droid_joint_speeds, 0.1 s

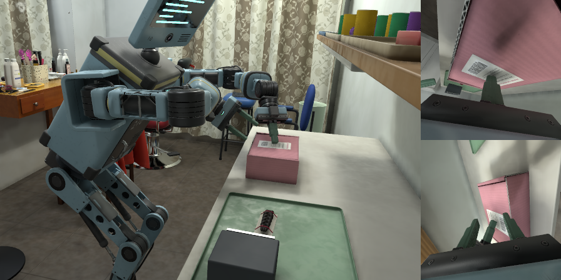R joints 129 25 -94 129 37 -99 10, 527 -59 145, 85 0 -53, -53 -1 -85, 53. L joints 125 29 -90 90 96 -50 -7, 613 7 99, 26 -60 -76, 92 39 1, 0. Torso joints 312. Base. Camera 652 -1235 484, -21 93 -31, 97 23 4

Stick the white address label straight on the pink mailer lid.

[0.15, 0.62, 0.44, 0.04, 0.97, 0.21, -0.60, 0.43, 0.04, 0.15, -0.03, 0.42, -0.18, 0.03, 0.35, 1.00, 0.000, 0.000, 0.000, 0.00]
